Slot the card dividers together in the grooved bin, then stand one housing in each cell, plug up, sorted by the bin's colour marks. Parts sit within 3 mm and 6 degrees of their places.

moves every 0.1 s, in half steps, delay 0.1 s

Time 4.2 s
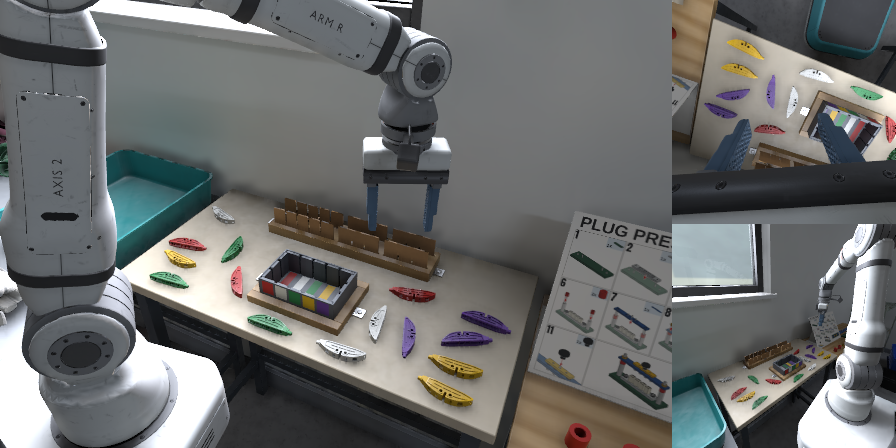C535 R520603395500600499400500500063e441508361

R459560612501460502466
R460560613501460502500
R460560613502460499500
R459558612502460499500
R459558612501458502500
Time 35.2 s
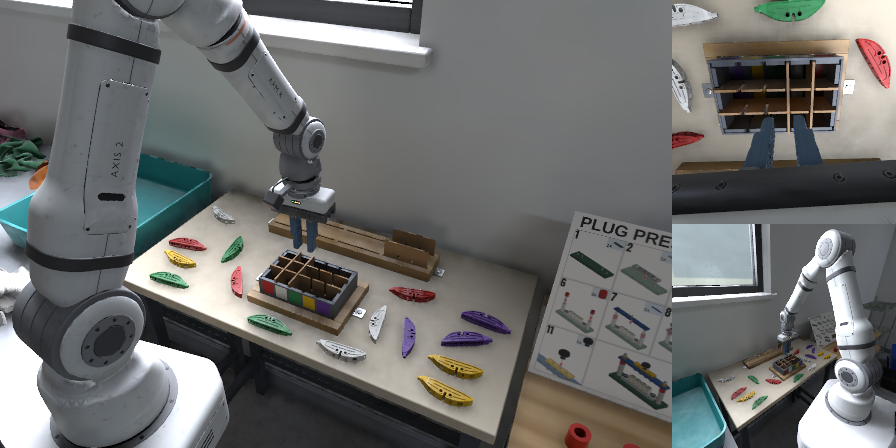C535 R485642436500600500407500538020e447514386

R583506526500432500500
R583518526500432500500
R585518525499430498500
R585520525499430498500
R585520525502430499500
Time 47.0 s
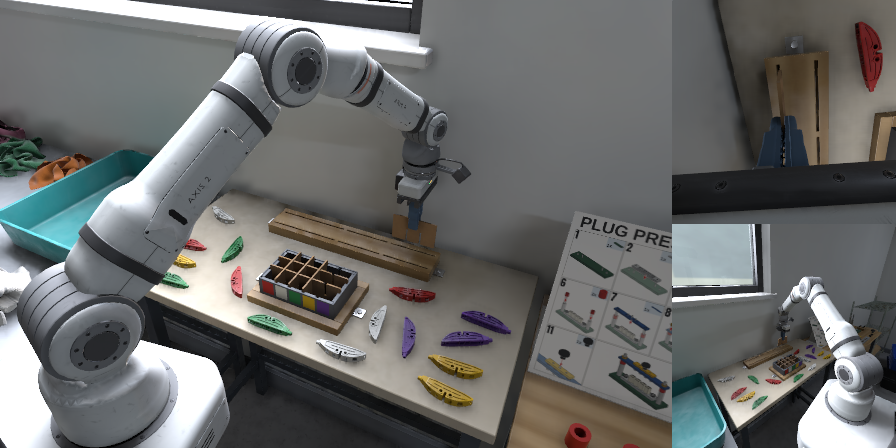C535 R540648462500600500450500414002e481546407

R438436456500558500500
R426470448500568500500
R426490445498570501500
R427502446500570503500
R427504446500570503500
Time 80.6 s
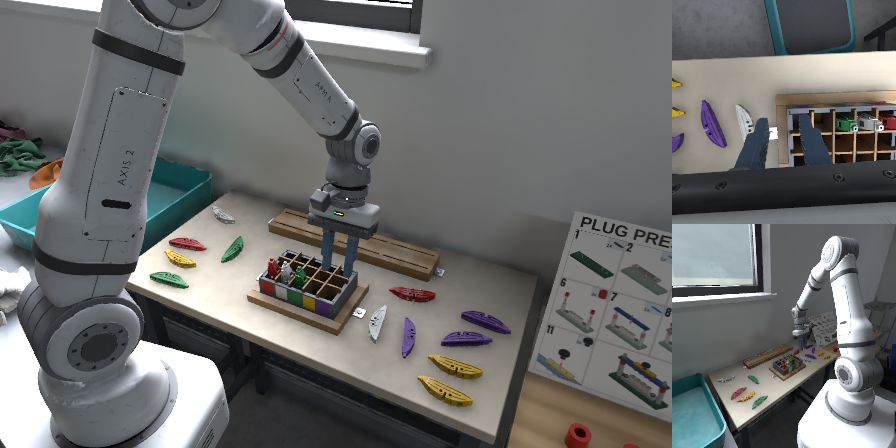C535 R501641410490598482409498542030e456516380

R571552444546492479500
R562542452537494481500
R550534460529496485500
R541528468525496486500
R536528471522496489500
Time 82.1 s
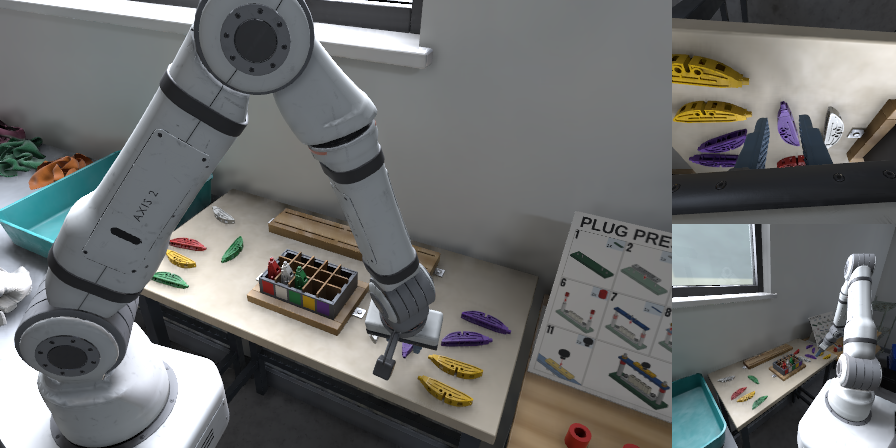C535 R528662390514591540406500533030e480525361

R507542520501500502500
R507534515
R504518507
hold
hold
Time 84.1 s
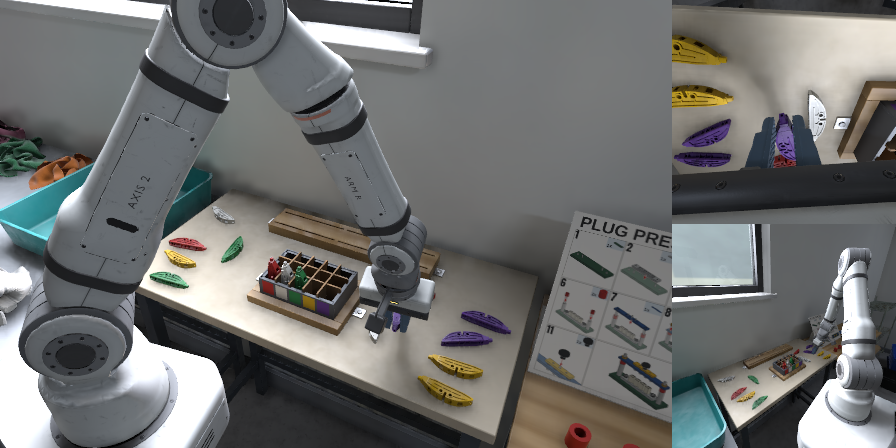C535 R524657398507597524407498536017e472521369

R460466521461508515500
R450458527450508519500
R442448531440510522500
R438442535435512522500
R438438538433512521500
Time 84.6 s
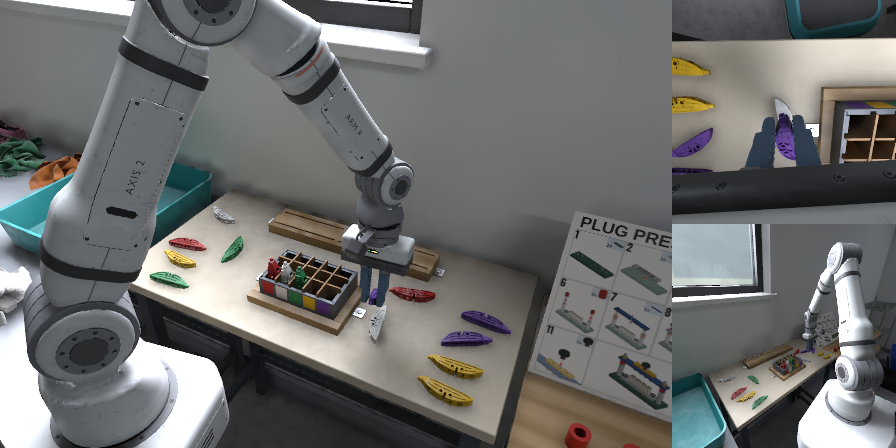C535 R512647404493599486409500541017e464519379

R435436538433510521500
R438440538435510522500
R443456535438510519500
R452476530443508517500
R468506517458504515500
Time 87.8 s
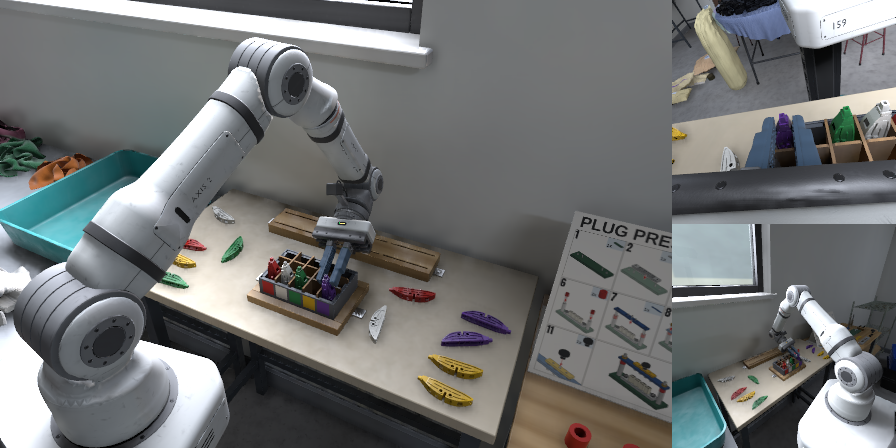C535 R494651418467542416411516543017e475555420

R501506502
R500506500
hold
hold
R500502500500500500510
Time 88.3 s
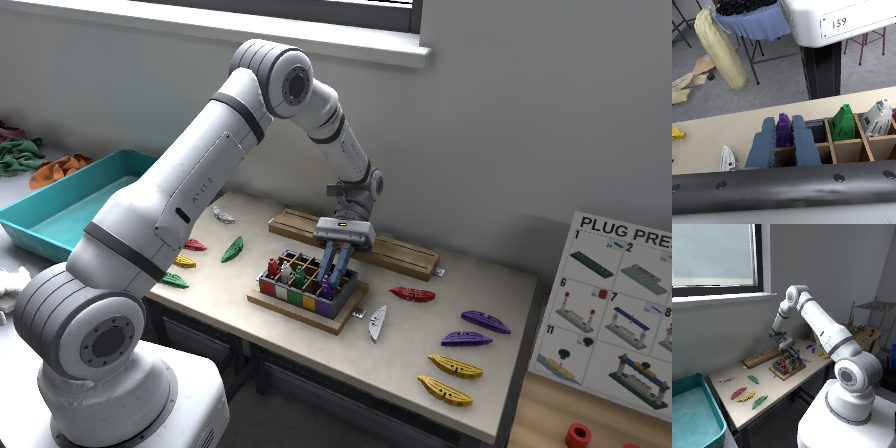C535 R494652418467542415411516543017e475555421

R500502500500500500504
hold
hold
hold
hold
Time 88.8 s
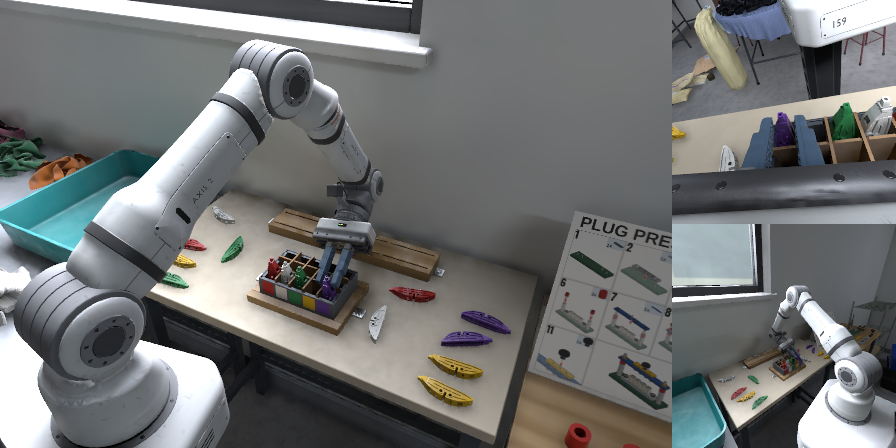C535 R494652418467542415411516543021e475556421

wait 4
R500498500
hold
R499498498
hold
hold
R503474503506500498500
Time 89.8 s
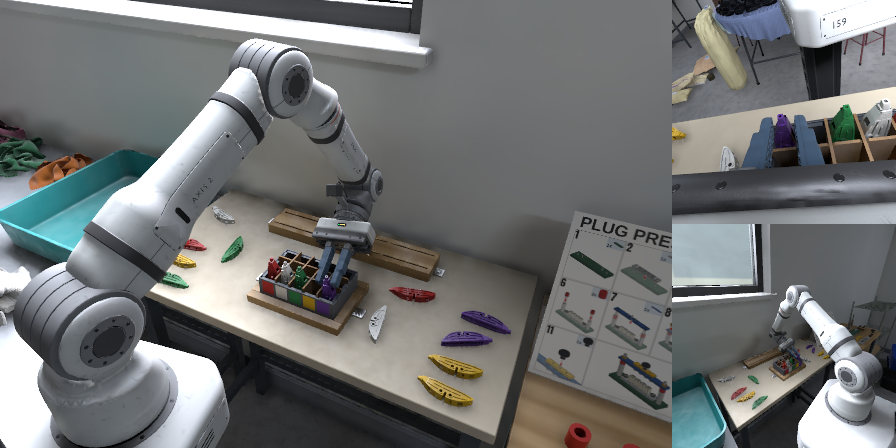C535 R494652418467542415411516542021e475555421

R502444509513500494500
R499412514521500490500
R490396522524504482500
R465406536525512468500
R435434548523520454509
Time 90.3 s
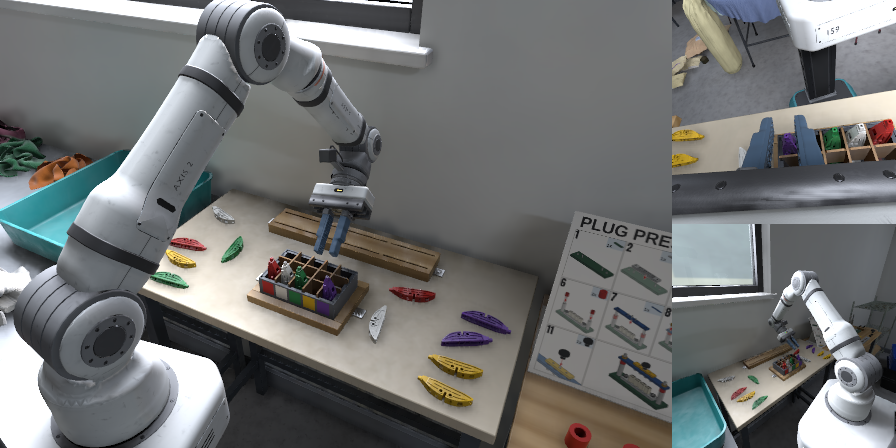C535 R493634422471558424414518547021e468540413

R409482554517530446500
R396520558513538444500
R391542557511542446500
R388546557511544446500
R388546557512546447500
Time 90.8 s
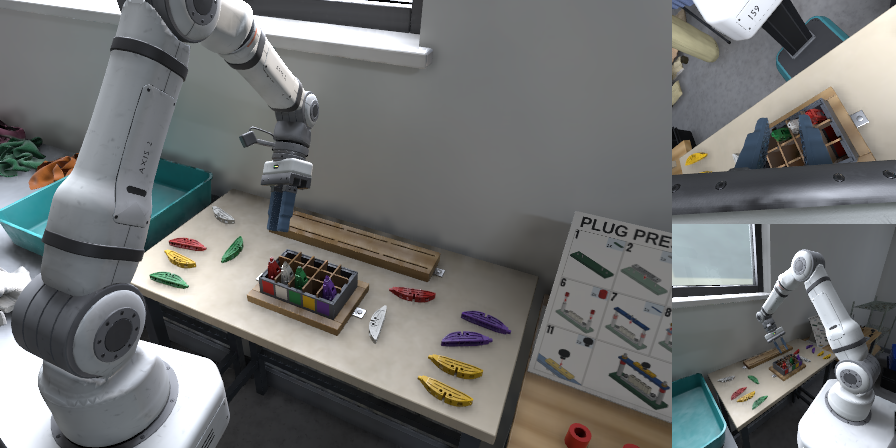C535 R468634436485579440447545572030e449526407

R388546557515548450500
R389544558519548452500
R388544557520550453500
R388544557522552455500
R388544560524552458500
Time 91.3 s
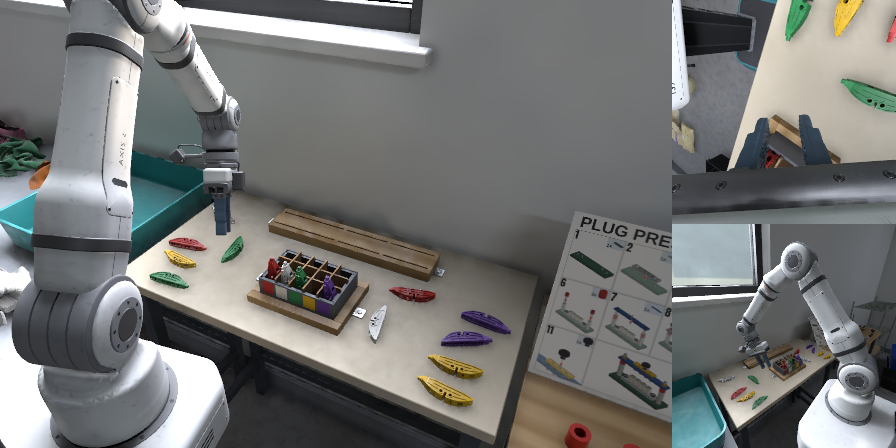C535 R438645449501590456504544590030e431524411

R388544560527552461500
R389544558528552462500
R394544557528552465500
R403544552528548471500
R429542537521536479500
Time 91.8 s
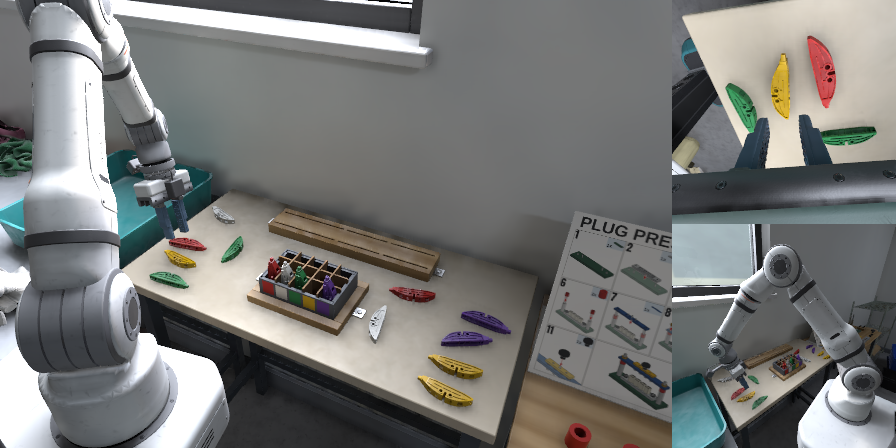C535 R413655462516595473551516585030e412529417

R459536520515524487500
R482522507
hold
R500500500
hold
hold
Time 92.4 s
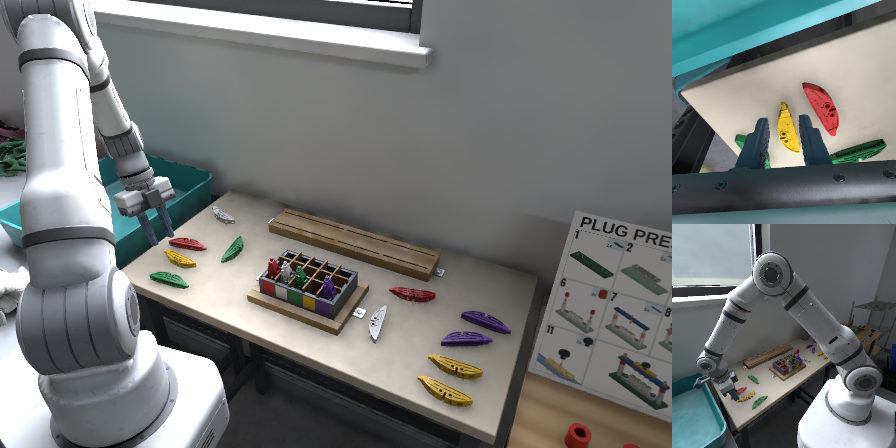C535 R402662467522596481567500575030e404534421

hold
R506520495
R511538488499502498500
R512544487
R509536492
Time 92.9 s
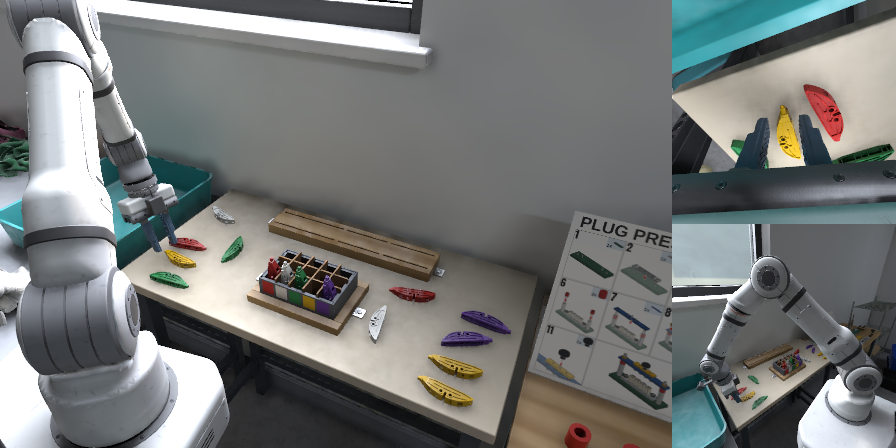C535 R403667466522595480567500574030e404536422

R505520496
hold
hold
R500500497500500500484
hold
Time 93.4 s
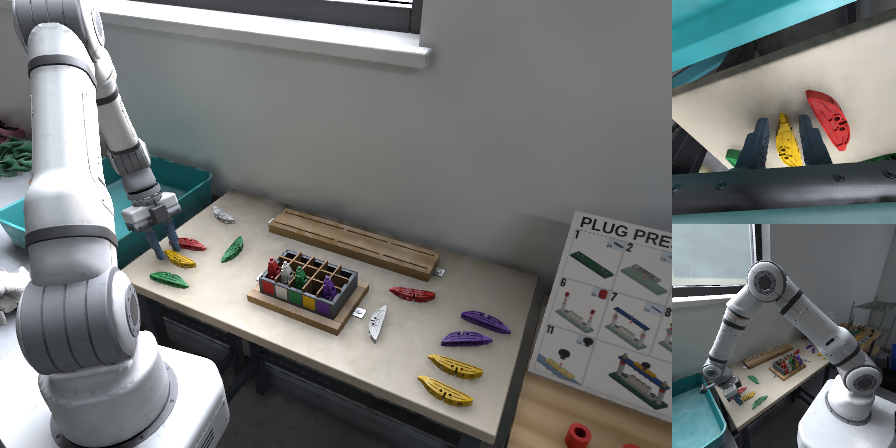C535 R404671465522595480567500574030e404538425

hold
hold
hold
hold
R510476494497494503493
R525452483494486508500
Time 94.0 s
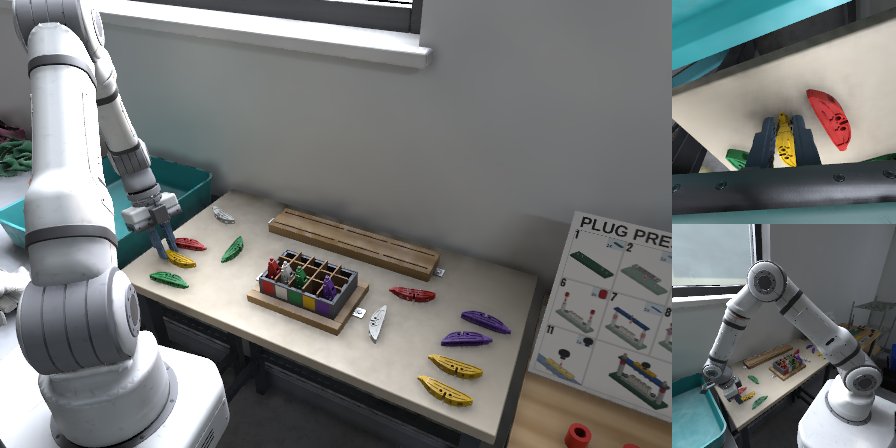C535 R404671465522595480567500574017e404538425

R554434467486470517500
R576430453478458527500
R591430443472450532500
R597430438472446535500
R598428436474446538500
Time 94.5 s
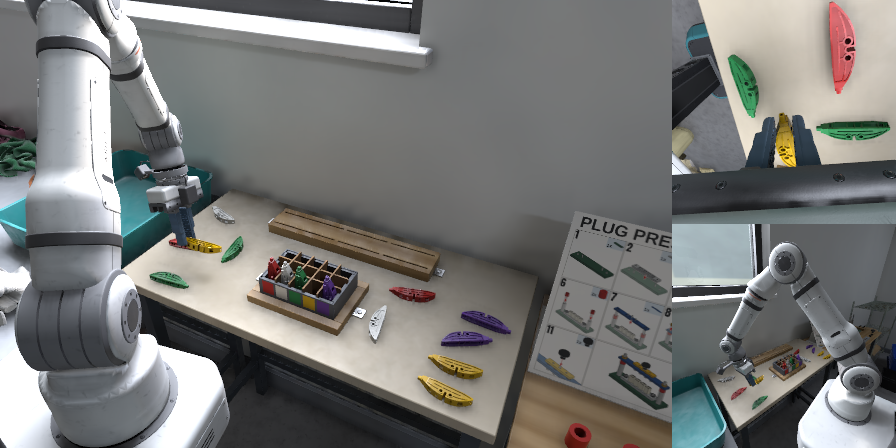C535 R422654455511595469537525590017e416527415

R600428438477446541500
R600428438478446542500
R601430437480446544500
R600428438482448547500
R600428438484450548500
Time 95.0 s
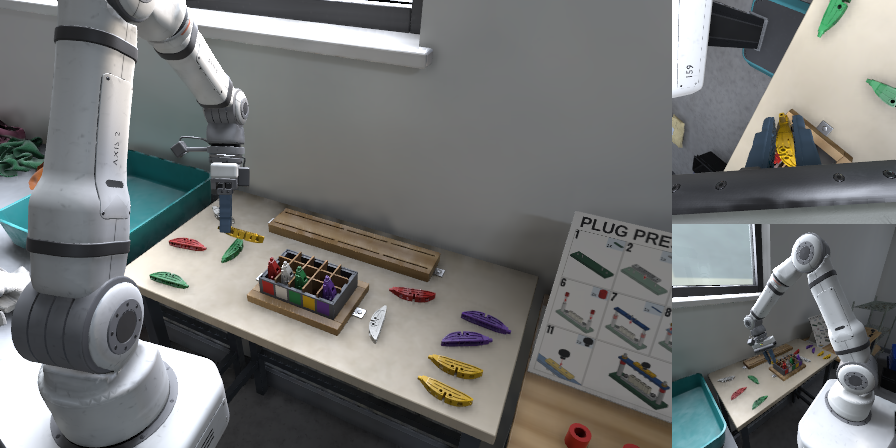C535 R447635439494588453479545587017e433519402

R600426438485450550500
R600428438486452551500
R600434438488454553500
R597448441489458554500
R579490451485466550500
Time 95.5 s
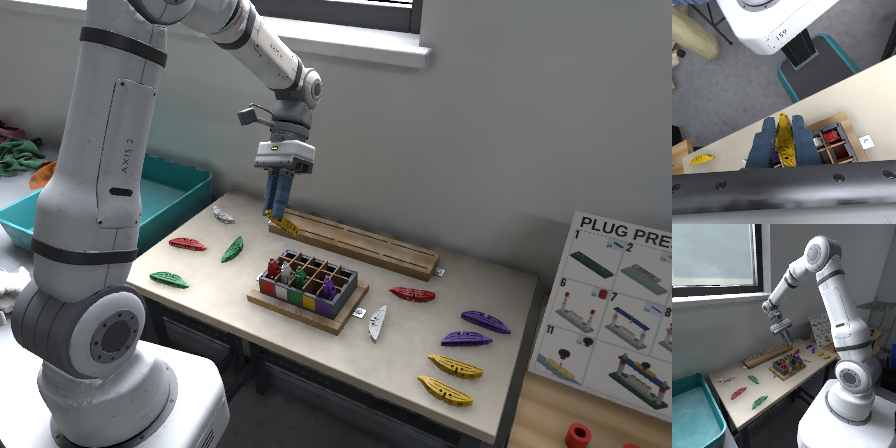C535 R473618424478576438429531563017e445518395

R560536462480476541500
R536570477479486528500
R519578489482492516500
R505568493487496509500
R500554497490498506500
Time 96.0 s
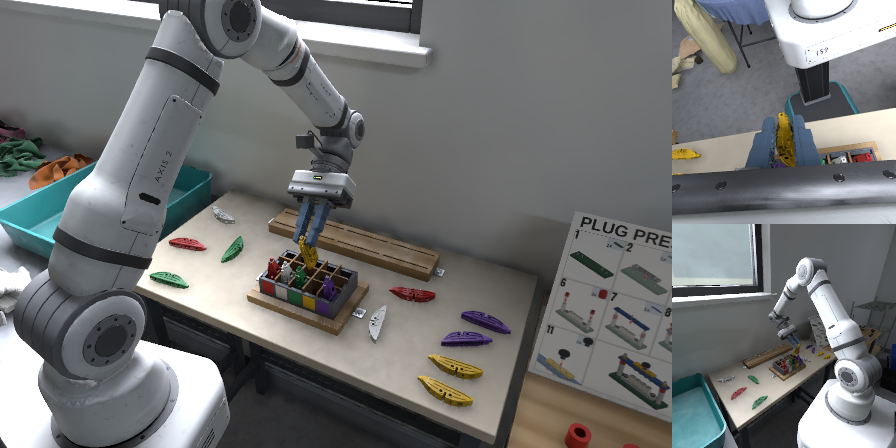C535 R484629417470557424413517547017e461530406

R500532500494500502500
hold
hold
hold
R501512504494500502500
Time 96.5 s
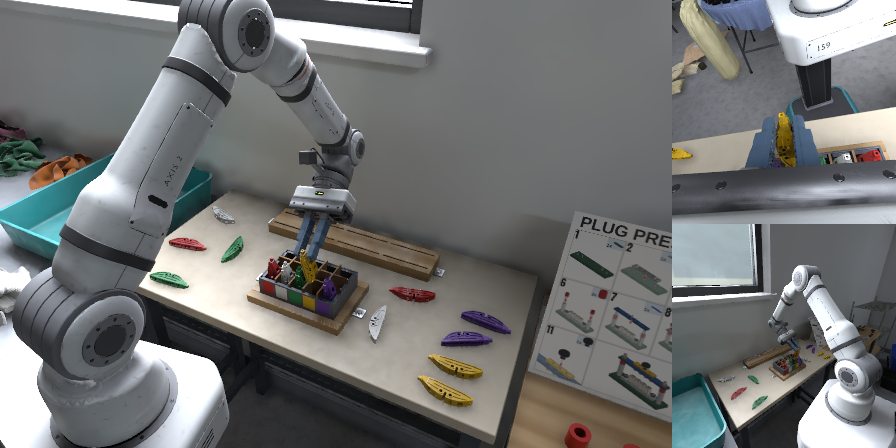C535 R484635417469554422413517546017e464536411

R505524509488500508500
R507528515481500511500
R509526516475500514500
R509530516475500514500
R510538515476500512500
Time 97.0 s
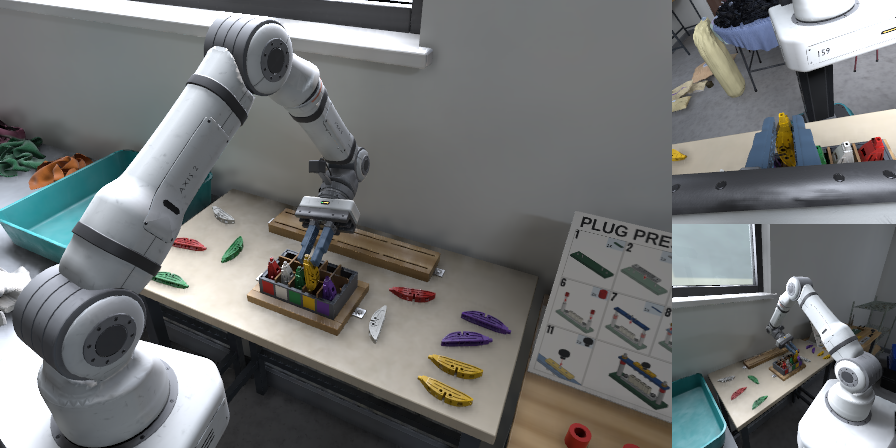C535 R485641420465538414412517544017e469546418

R508544509484500509500
R503544503
R500534500
R500524500
R500512500
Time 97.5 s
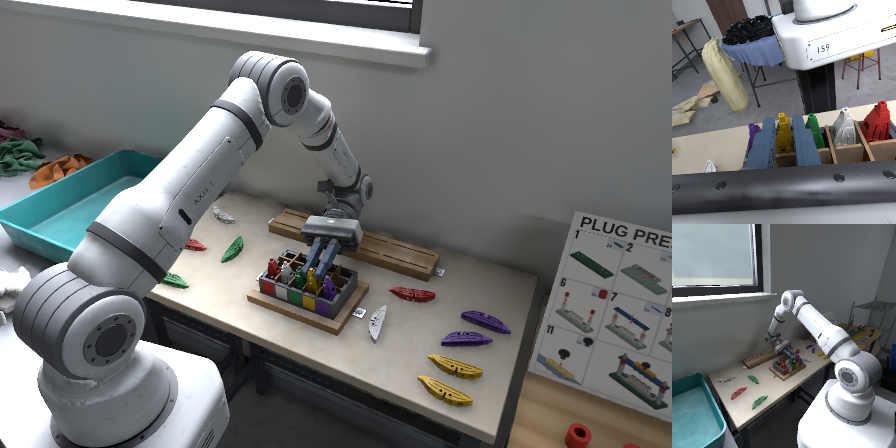C535 R487651421464528411411516542017e474561426

hold
hold
R500500500500500500510
R500500500500500500504
hold
hold
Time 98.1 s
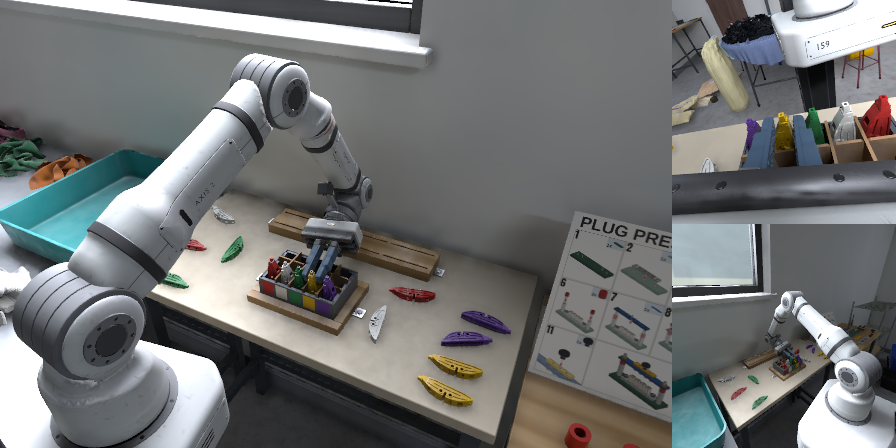C535 R487652422464529411411517542023e474562426

hold
hold
hold
hold
hold
R501474502504500499500
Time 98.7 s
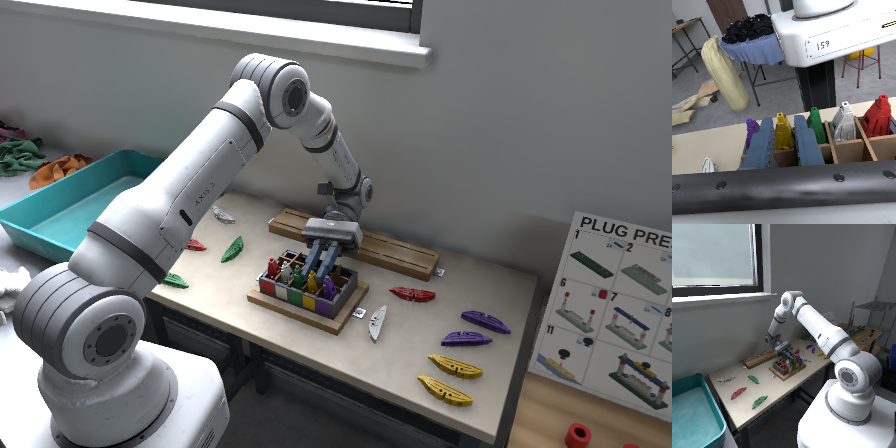C535 R487652422464529411411517542021e474562426

R501446504510500497500
R502412506518500493500
R507392508523500490500
R513380510529498491500
R521382509532494494519
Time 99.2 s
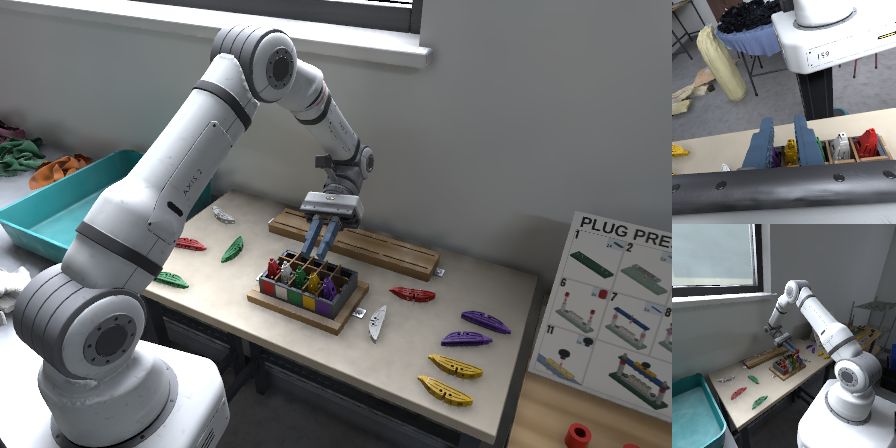C535 R488636423465540415411515544021e469547419

R538394504540488497500
R558418500548480504500
R582476490549466511500
R600534485547456515500
R611570481543448516500
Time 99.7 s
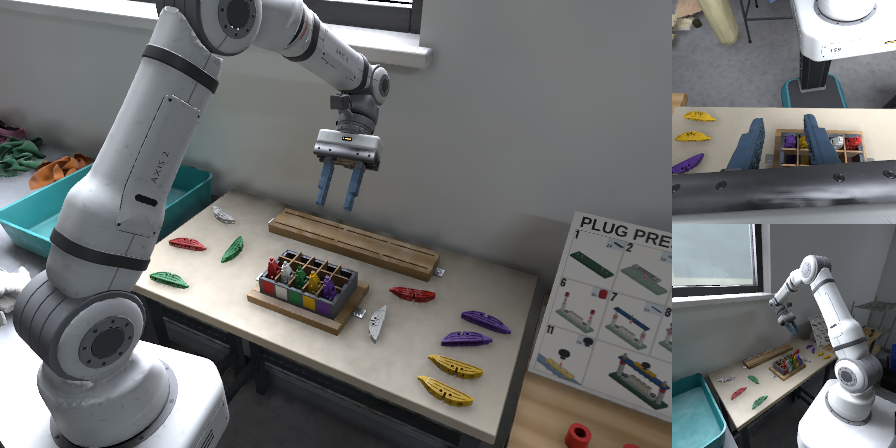C535 R500614424475569432406499533040e462528401

R614578479541444514500
R609580477539442511500
R611580478536440508500
R612580480532436507500
R612580480531434502500
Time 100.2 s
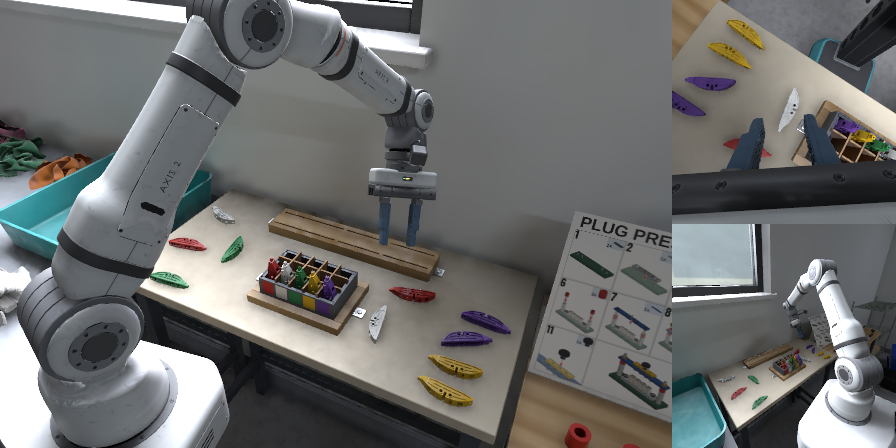C535 R528633419493588453403482481040e472531396

R609580480527434498500
R609578480525434495500
R605576481520436493500
R596572483518442493500
R570562487512458492500
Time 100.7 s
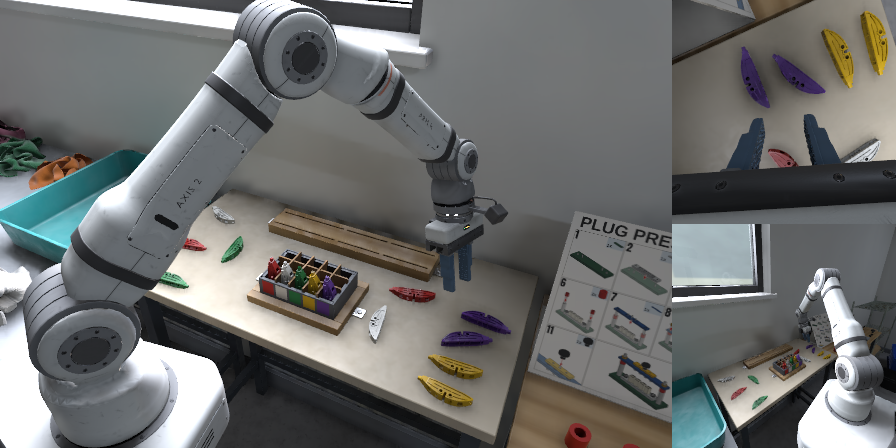C535 R556652415513596477430493429040e485538391

R542548493508474493500
R517528498505488496500
R504512499
hold
hold
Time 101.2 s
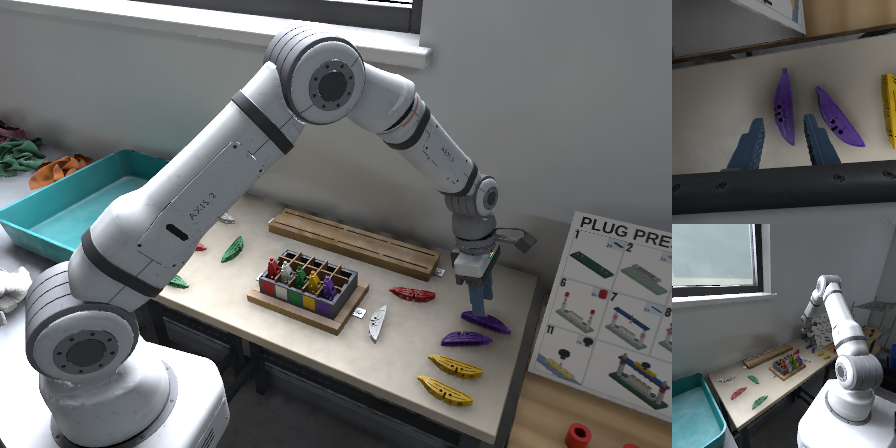C535 R567662413521597487448500415040e492544389

R503520500
R506540498
R509548495
R509538495
R504520499
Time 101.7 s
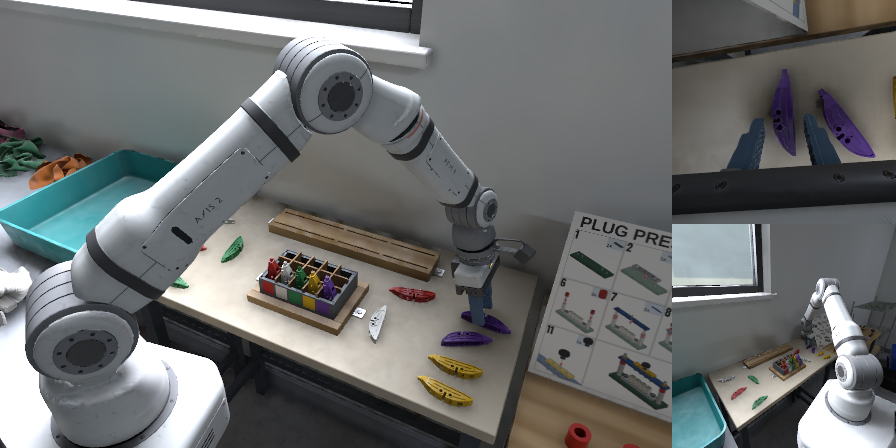C535 R568669412521597487447500415040e495548389

hold
hold
R499498498500498500480
hold
hold
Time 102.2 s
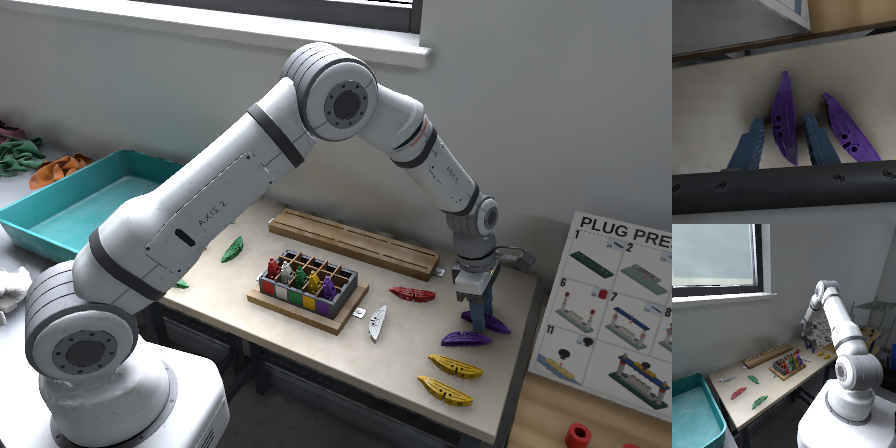C535 R569671412521597487448500415038e496549390

hold
hold
hold
R500500500500500500496
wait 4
R498480504500510500500
R492462509501524502500
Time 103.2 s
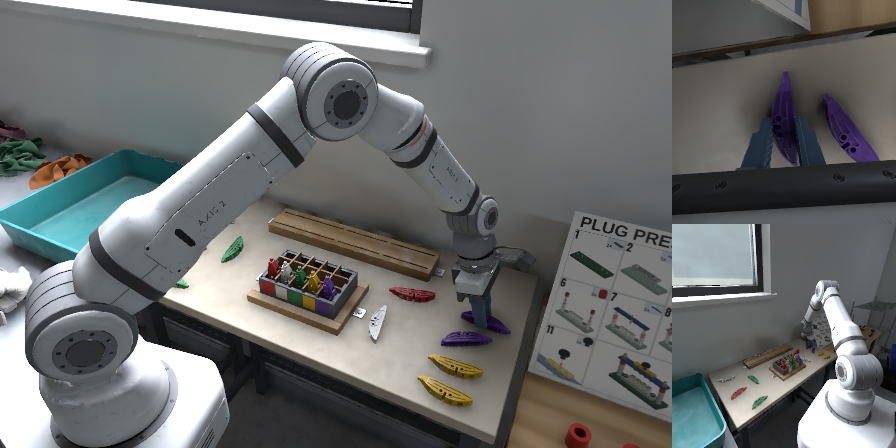C535 R568671412521597487448500415022e496549390

R486464517503542503500
R481482521504558505500
R481494527503568503500
R478498530501572502500
R475500529498572501500
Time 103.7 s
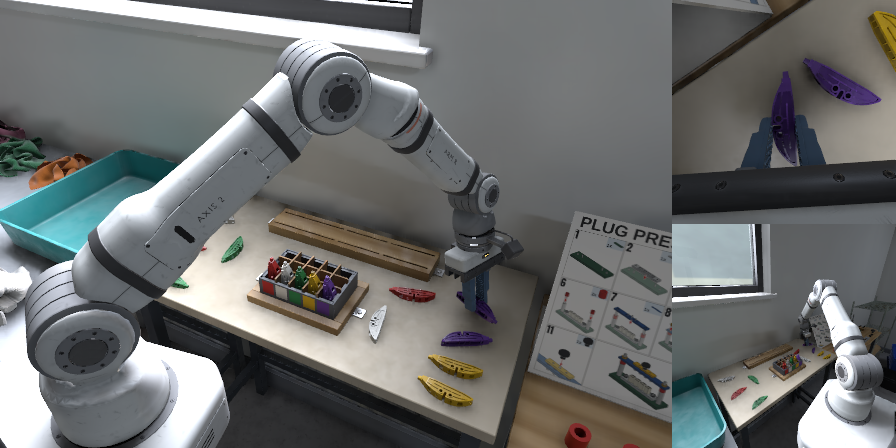C535 R564665417512598482415500447022e494548392

R478502527498570501500
R481510524497560500500
R484516519496550498500
R489526512497532500500
R495530507500516500500
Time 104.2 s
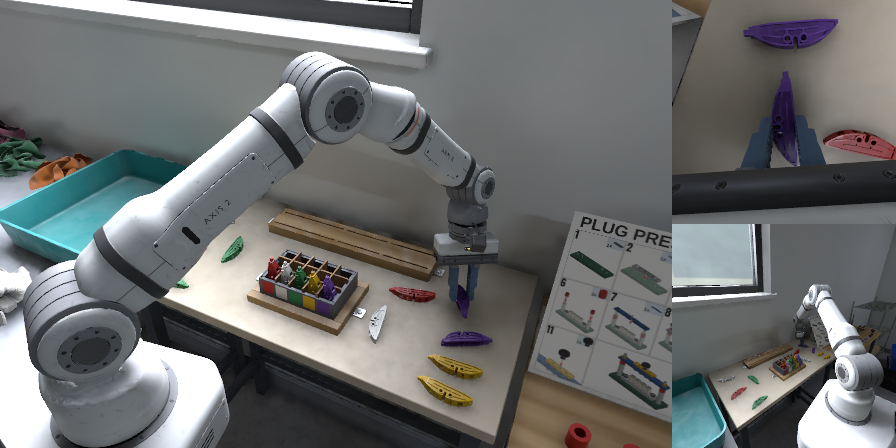C535 R559667423500597476400500498022e495554398

R498522501500506500500
hold
hold
hold
R500500500500500500513
hold
